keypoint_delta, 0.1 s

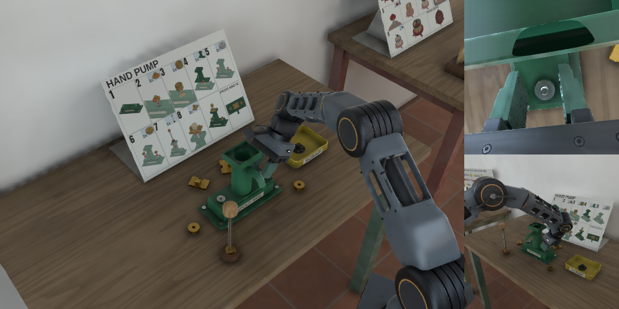R 76 933 931, -42 84 -34, -64 -1 76, 35. Camera 1009, 0 69 73, 100 0 0

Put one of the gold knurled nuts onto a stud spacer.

R531495507506500493495500507
